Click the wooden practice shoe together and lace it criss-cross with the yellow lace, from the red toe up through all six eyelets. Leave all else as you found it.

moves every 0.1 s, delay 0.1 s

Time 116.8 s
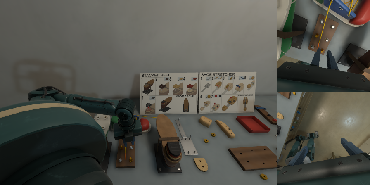C535 R615549201499600500573500432110e580498135 L493619320502600501597498525021e416562325 E543534

L522491550500477500500
L522492549500477500500
L522492549500477500500
L522493550501477500500e533511512
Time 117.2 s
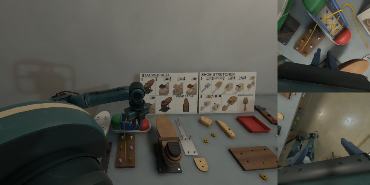C535 R615549201499600500573500432110e580498134 L502614342501600500582499557021e426571329 E543534

L523494550501476500500
L527496547501475500500e538502514
L531500544501475500500e542498514
L537506539501475500500e547501510
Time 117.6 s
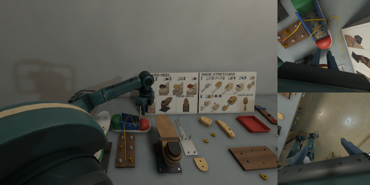C535 R615549201499600500573500432110e580498134 L515612365501600499553500585021e447574336 E543534

L542512533501474500500
L545517527501475500500
L544521522502478500500
L539528516502483500500
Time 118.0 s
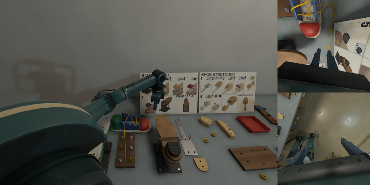C535 R615549201499600500573500432110e580498134 L534618377501600499519501598021e470575337 E543534

L533532511502489500500
L523530506502494500500
L515523503
L507513502501499500500
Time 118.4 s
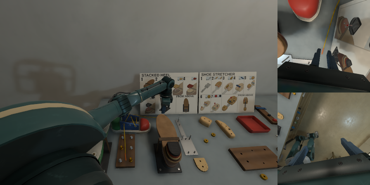C535 R615549201499600500573500432110e580498134 L545630380501600500507500600021e484576334 E543534

hold
L501501500
L500501500
hold
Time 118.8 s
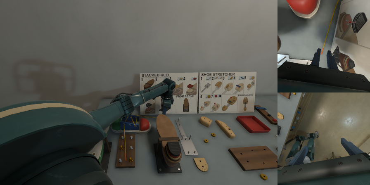C535 R615549201499600500573500432110e580498134 L545631380501600500507500600021e485576334 E543534

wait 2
Le496493505
Le494487509
Le494484509
Le496485507
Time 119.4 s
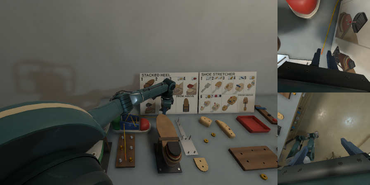C535 R615549201499600500573500432110e580498134 L545631380501600501507499600021e483573336 E543534

Le497484507
Le498483507
Le498484506
Le500485505
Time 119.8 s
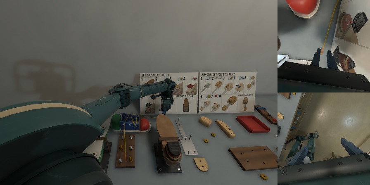C535 R615549201499600500573500432110e580498134 L545631380501600501507499600021e482566339 E543534

Le501485504
Le502483504
Le502484503
Le502484502
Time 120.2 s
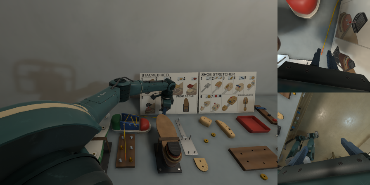C535 R615549201499600500573500432110e580498134 L545631380501600501507499600021e482559341 E543534

Le505484502
Le505484501
L500500500500500499500e506485502
L500500500e504489501
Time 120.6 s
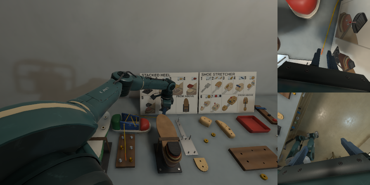C535 R615549201499600500573500432110e580498134 L545631380501600501507499600021e484552341 E543534

Le502493500
hold
hold
L500501501
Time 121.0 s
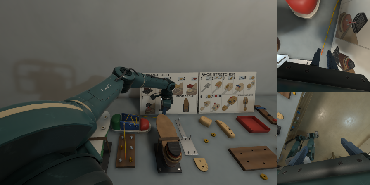C535 R615549201499600500573500432110e580498134 L545631380502600501507499600021e485549342 E543534

L501508500500501500500
L503517499500502500500
L504525499500502500500
L504527499500502500500
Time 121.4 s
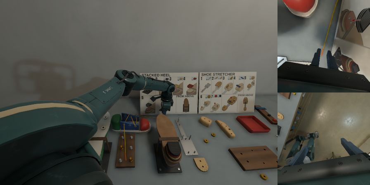C535 R615549201499600500573500432110e580498134 L546636380502600500509499600021e487552341 E543534

L502523499
L501516500
L500508500
L500503500500500500479
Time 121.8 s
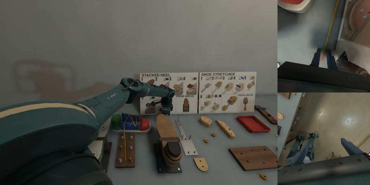C535 R615549201499600500573500432110e580498134 L547645380502600500510500599021e491559338 E543534

hold
hold
L499502501
hold
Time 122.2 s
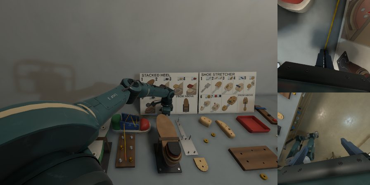C535 R615549201499600500573500432110e580498135 L547645380502600500510500599004e492559338 E543534

hold
L499500501
L499492501
L499480501
L498463501
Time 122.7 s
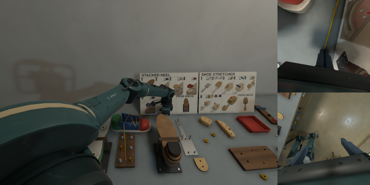C535 R615549201499600500573500432110e580498134 L547643380502600500510500599003e491558338 E543534

L497451502500501500500e483468510
L488449504500505500500e479466511
L478453505499510500500
L468460507499516500500
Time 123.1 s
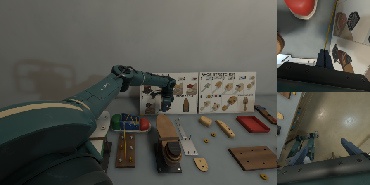C535 R615549201499600500573500432110e580498134 L544625381502600501514499599003e483546343 E543534

L460466509500520501500
L456470510500522501500
L456471510499523500500
L454475509499525500500e460488497
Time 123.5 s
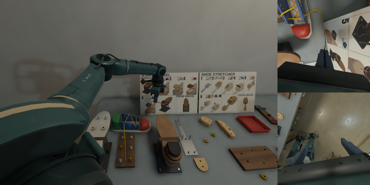C535 R615549201499600500573500432110e580498134 L528609385502600501541498591003e465537345 E543534

L451481507500528501500
L449490504500531501500
L448499501499534500500
L453510492499536500500
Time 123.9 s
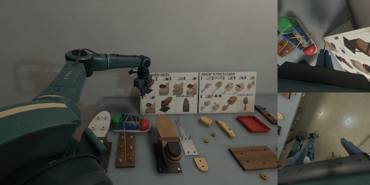C535 R615549201499600500573500432110e580498134 L504600388502600501579498562003e441535341 E543534

L463520481500537500500
L479529471500534500500
L492532464500529500500
L498530464500519501500e489504494
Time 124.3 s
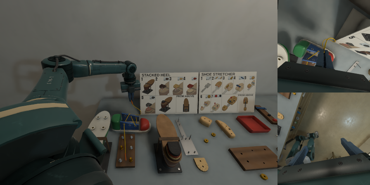C535 R615549201499600500573500432110e580498134 L491610378502600500599498514003e428539336 E543534

L499526468500511500500
L500520475
L500515481500501500500
L501508490
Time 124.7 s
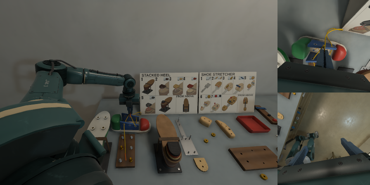C535 R615549201499600500573500432110e580498134 L490620367501600500600499499003e425541335 E543534

hold
hold
hold
L499506500500501500500
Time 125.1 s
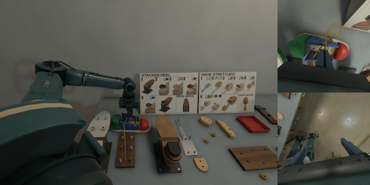C535 R615549201499600500573500432110e580498134 L490622364501600500600499499003e425541335 E543534

L499513499
L499515499500501500500
L499512499
L500508498
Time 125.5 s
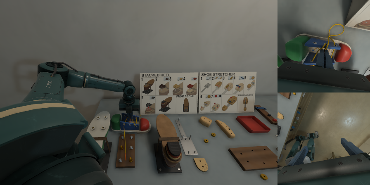C535 R615549201499600500573500432110e580498134 L490627364501600500600499497003e426542335 E543534

L500503496
L500501492
L500500488
L500500487
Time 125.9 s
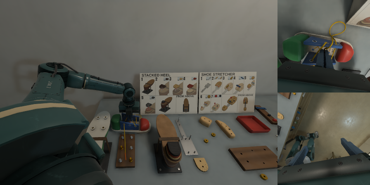C535 R615549201499600500573500432110e580498134 L490628361501600501600499498003e426542335 E543534

L500500488
L499500492
L499501495500500500511
hold
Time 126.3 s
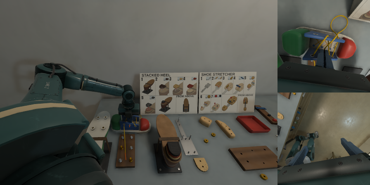C535 R615549201499600500573500432110e580498134 L490628357501600501600499497004e424543334 E543534

hold
hold
L500499500
L501493501
L501487502
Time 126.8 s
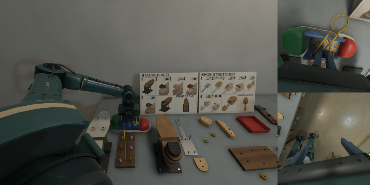C535 R615549201499600500573500432110e580498134 L490627357501600501600499498014e424543334 E543534

L500483501
L500482500
L500485495
L500491489
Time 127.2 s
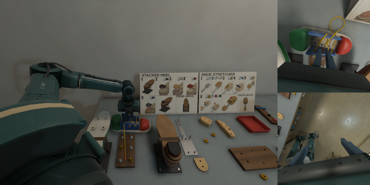C535 R615549201499600500573500432110e580498134 L490621357501600501600499497014e422542333 E543534

L501496484
L500500482
L499503486
L500505491
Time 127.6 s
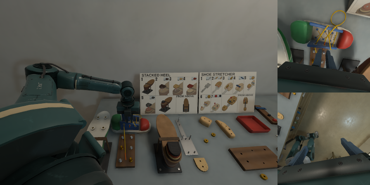C535 R615549201499600500573500432110e580498134 L490620350501600501600499498014e420542331 E543534

hold
L500501499
hold
hold
L499511500
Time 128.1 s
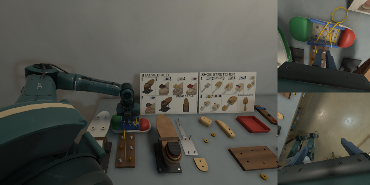C535 R615549201499600500573500432110e580498134 L490621348501600501600499497014e419542331 E543534

L499520501500499500500
L499522502
L499518501e508500506
L500511500
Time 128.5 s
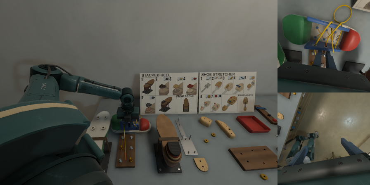C535 R615549201499600500573500432110e580498134 L489628349501600500600499498014e421543332 E543534

L501503501500500500500
L500500500
hold
hold
L500500500500500500486
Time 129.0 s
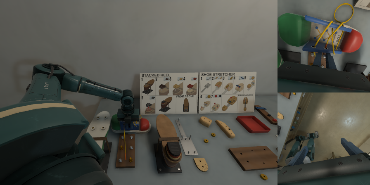C535 R615549201499600500573500432110e580498134 L490630349501600500600499498014e423543333 E543534

hold
hold
hold
L500500499
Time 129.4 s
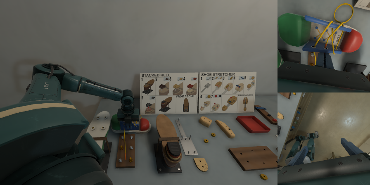C535 R615549201499600500573500432110e580498134 L490630349501600500600499498004e423543333 E543534

L500499496
L500499492
L500499486
L502500479500499500500
